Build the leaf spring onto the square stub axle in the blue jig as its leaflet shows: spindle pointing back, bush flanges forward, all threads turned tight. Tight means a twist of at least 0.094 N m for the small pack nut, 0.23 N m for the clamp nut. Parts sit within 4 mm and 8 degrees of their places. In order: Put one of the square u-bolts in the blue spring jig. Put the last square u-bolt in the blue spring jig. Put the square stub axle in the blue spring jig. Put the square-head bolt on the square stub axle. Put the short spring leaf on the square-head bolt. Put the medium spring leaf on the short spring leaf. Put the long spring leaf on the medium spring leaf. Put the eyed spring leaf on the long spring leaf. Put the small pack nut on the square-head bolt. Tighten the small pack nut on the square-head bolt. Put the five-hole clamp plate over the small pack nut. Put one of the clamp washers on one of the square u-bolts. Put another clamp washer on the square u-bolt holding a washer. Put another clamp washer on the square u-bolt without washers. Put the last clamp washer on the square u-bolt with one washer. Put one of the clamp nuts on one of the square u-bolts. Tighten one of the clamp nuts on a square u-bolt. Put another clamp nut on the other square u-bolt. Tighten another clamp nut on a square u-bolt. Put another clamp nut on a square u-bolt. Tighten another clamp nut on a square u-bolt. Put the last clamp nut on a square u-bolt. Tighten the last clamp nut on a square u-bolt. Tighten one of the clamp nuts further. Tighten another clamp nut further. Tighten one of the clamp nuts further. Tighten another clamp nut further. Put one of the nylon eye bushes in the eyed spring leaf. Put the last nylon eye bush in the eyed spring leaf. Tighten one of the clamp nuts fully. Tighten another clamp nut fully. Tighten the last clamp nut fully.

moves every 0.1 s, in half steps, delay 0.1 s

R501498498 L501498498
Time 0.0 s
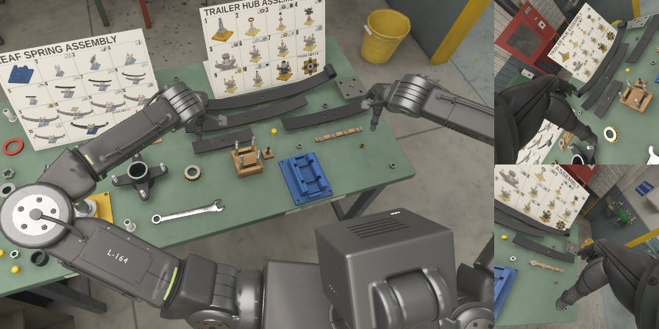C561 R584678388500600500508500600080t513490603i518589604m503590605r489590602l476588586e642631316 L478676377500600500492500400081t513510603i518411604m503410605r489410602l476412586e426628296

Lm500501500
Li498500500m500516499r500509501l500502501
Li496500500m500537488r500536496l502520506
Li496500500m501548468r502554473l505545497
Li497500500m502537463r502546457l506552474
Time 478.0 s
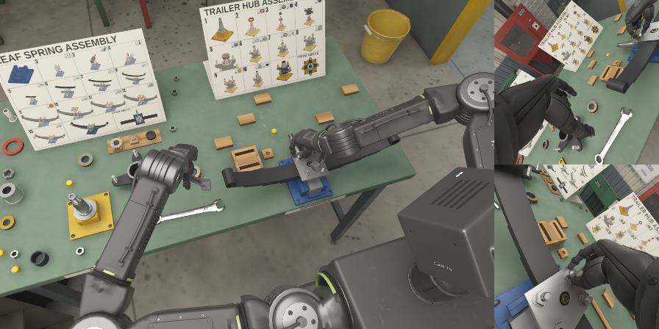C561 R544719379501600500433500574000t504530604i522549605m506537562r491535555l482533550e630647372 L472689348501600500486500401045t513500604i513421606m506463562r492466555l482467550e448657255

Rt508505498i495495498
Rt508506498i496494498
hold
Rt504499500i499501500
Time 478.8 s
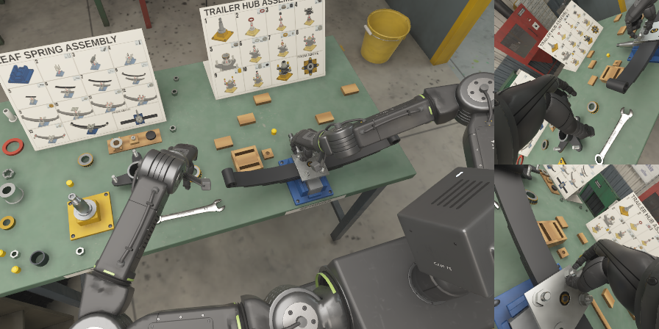C561 R544719379501600500433500574009t514524604i513555606m506537562r491535555l482533550e630648372 L472689348501600500486500401045t513500604i513421606m506463562r492466555l482467550e448657255

Rt488503500i511497500
Rt487506500i511495500
Rt493507499i506494499
Rt500508499i500493499
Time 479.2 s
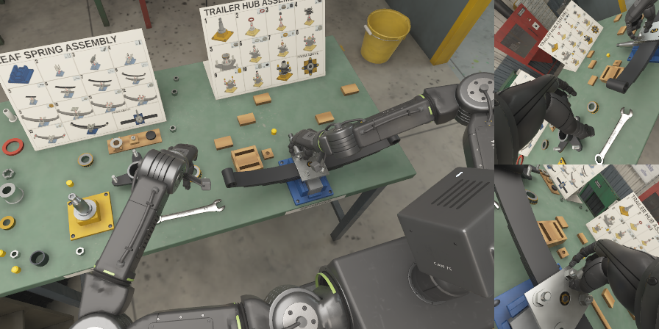C561 R544719379501600500433500574008t503524604i523554606m506537562r491535555l482533550e630648372 L472689348501600500486500401045t513500604i513421606m506463562r492466555l482467550e448657255

Rt506509499i496491498
Rt506508499i495492498
Rt506504500i496495499
hold
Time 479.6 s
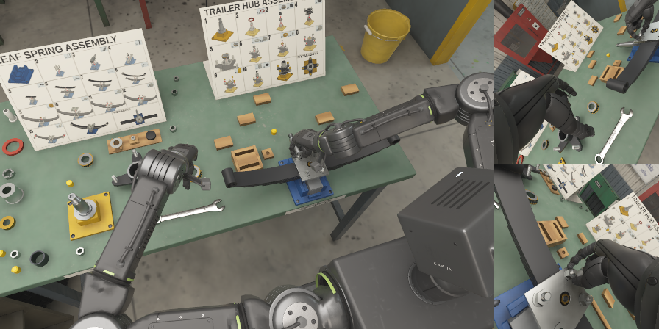C561 R544719379501600500433500574000t503532604i523548605m506537562r491535555l482533550e630648372 L472689348501600500486500401045t513500604i513421606m506463562r492466555l482467550e448657255

Rt507503499i496496498
Rt508503499i496496498
Rt509503498i496496497
Rt509504498i496495498
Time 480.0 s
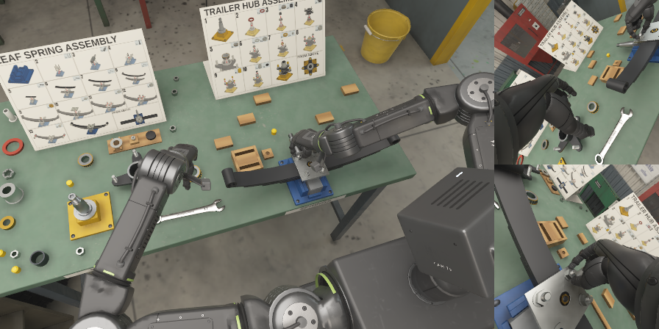C561 R544719379501600500433500574000t504530604i520549606m506537562r491535555l482533550e630647372 L472689348501600500486500401045t513500604i513421606m506463562r492466555l482467550e448657255

Rt508505498i495494498
Rt507506498
Rt506507498
Rt503497500i499502500
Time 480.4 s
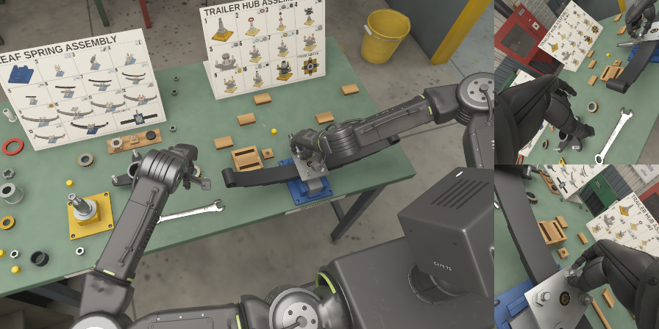C561 R544719379501600500433500574004t511527604i513552606m506537562r491535555l482533550e630648372 L472689348501600500486500401045t513500604i513421606m506463562r492466555l482467550e448657255

Rt502495500i499505500
Rt500495500i500504500
R503500499t495497500i505502500
Rt489501500i510499500
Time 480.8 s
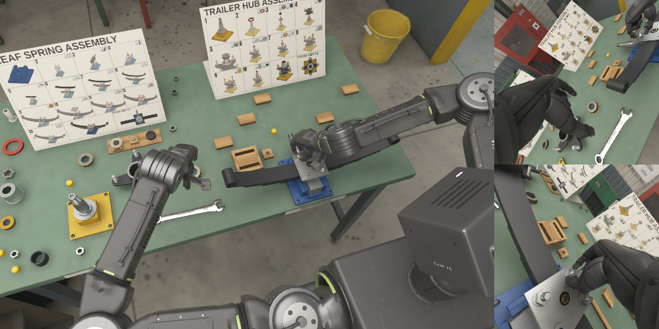C561 R544719379501600500433500574009t514524604i512555606m506537562r491535555l482533550e630648372 L472689348501600500486500401045t513500604i513421606m506463562r492466555l482467550e448657255

Rt487505500i512495500
Rt491507500i509494499
Rt497508500i502493499
Rt504508499i497492498
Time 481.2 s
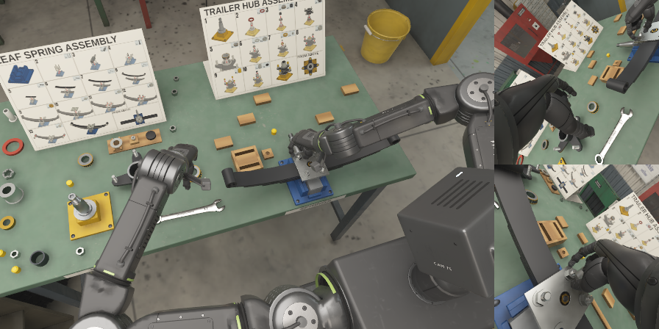C561 R544719379501600500433500574006t501526604i525552606m506537562r491535555l482533550e630648372 L472689348501600500486500401045t513500604i513421606m506463562r492466555l482467550e448657255

Rt507508499i495492498
Rt507504500i496495499
Rt506503500
Rt506503499i496496498
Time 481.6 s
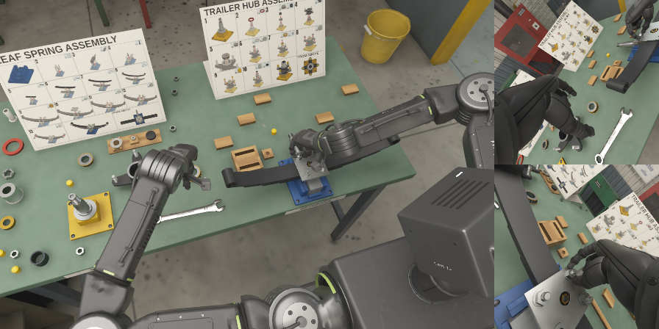C561 R544719379501600500433500574000t503531604i522548605m506537562r491535555l482533550e630648372 L472689348501600500486500401045t513500604i513421606m506463562r492466555l482467550e448657255

Rt507503499i496496498
Rt508503498i495496498
Rt508504498i495495498
Rt508505498i495495498
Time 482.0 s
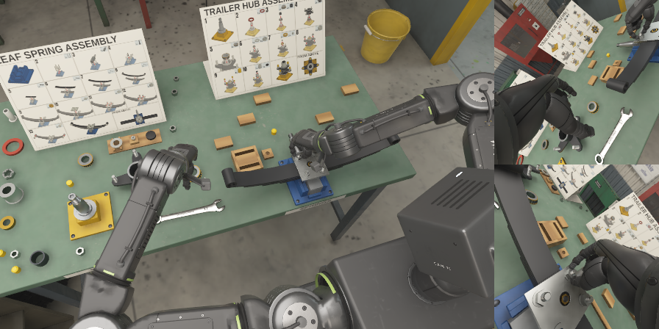C561 R544719379501600500433500574002t506529604i519550605m506537562r491535555l482533550e630648372 L472689348501600500486500401045t513500604i513421606m506463562r492466555l482467550e448657255

Rt508506498
hold
Rt504499500i499501500
Rt502496500i499504500
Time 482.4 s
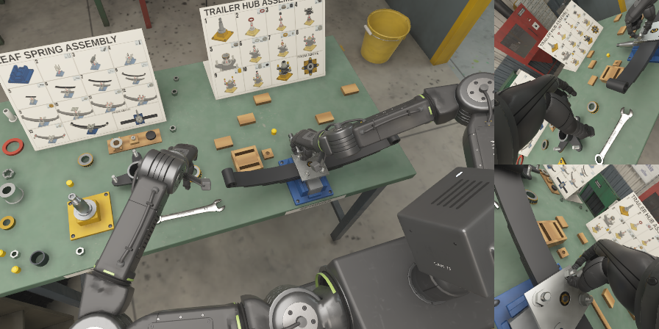C561 R544719379501600500433500574005t512527604i513552605m506537562r491535555l482533550e630648372 L472689348501600500486500401045t513500604i513421606m506463562r492466555l482467550e448657255

Rt501495500i499505500
Rt497496500i502503500
Rt492500500i508500500
Rt488504500i512496500
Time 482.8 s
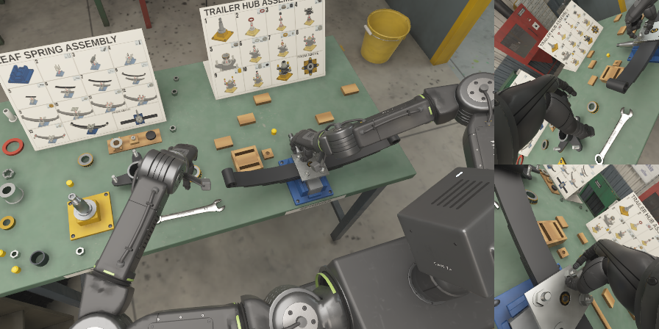C561 R544719379501600500433500574011t513522604i513556605m506537562r491535555l482533550e630648372 L472689348501600500486500401045t513500604i513421606m506463562r492466555l482467550e448657255

Rt488506500i511495500
Rt494507500i505494500
Rt502508500i499493499
Rt506509499i495491498
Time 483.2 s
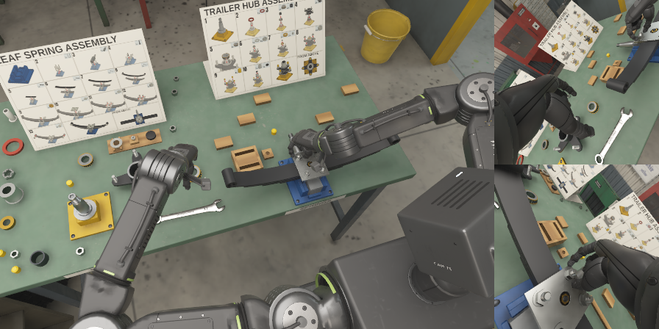C561 R544719379501600500433500574004t500527604i525552605m506537562r491535555l482533550e630648372 L472689348501600500486500401045t513500604i513421606m506463562r492466555l482467550e448657255

Rt507506499
hold
Rt507503499i497496498
Rt507503499i496496498
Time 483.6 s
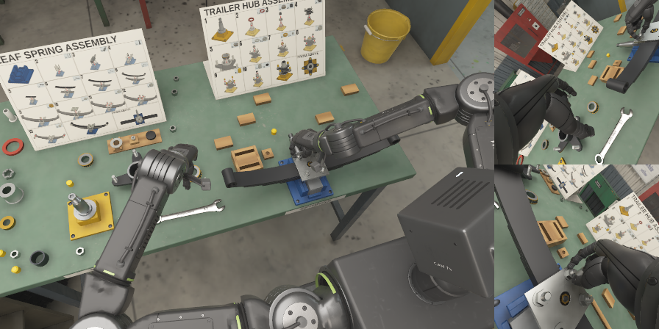C561 R544719379501600500433500574000t503531604i522548605m506537562r491535555l482533550e630648372 L472689348501600500486500401045t513500604i513421606m506463562r492466555l482467550e448657255

Rt508503499i495497498
Rt509504498i495496498
Rt509505498i495495498
Rt508506498i495494498
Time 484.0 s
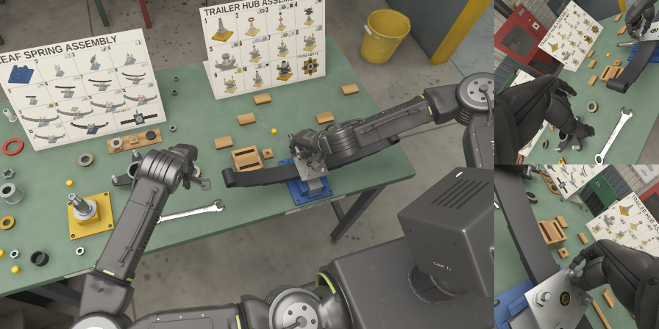C561 R544719379501600500433500574002t506529604i519550605m506537562r491535555l482533550e630648372 L472689348501600500486500401045t513500604i513421606m506463562r492466555l482467550e448657255

Rt507506498i497494498
Rt504499500i498501500
Rt503497500i499503500
Rt502495500i499505500
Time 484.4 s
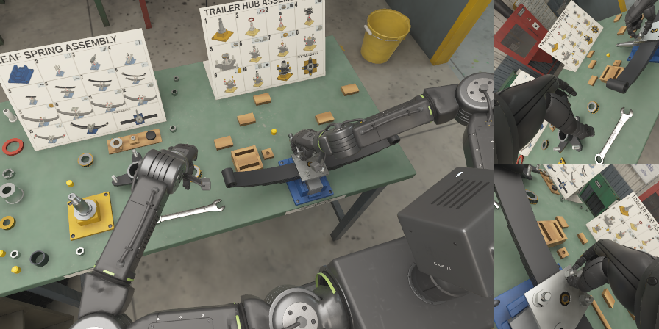C561 R544719379501600500433500574005t512526604i513552605m506537562r491535555l482533550e630648372 L472689348501600500486500401045t513500604i513421606m506463562r492466555l482467550e448657255

Rt500496500i501504500
Rt494498500i506502500
Rt489502500i511498500
Rt487506500i512495500
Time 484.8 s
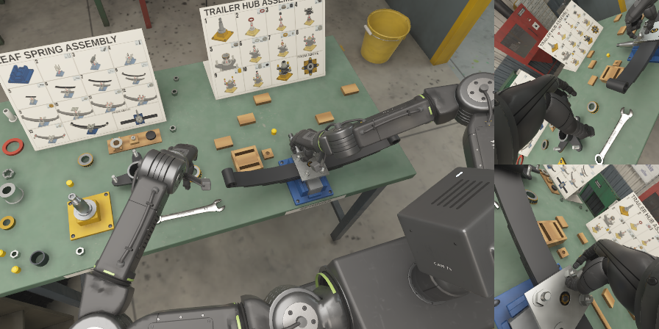C561 R544719379501600500433500574011t513522604i513557605m506537562r491535555l482533550e630648372 L472689348501600500486500401045t513500604i513421606m506463562r492466555l482467550e448657255

Rt492507500i507493500
Rt499508500i501493499
Rt505509499i496491498
Rt507508499i495492498
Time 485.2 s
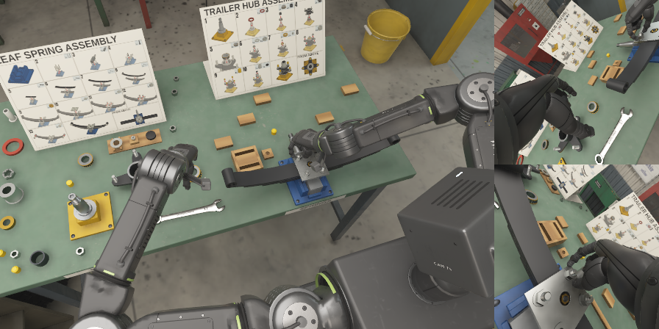C561 R544719379501600500433500574002t501528604i525550605m506537562r491535555l482533550e630648372 L472689348501600500486500401045t513500604i513421606m506463562r492466555l482467550e448657255

Rt506504500i496495499
Rt506503500
R503500499t507503499i496496498
Rt508503499i496496498
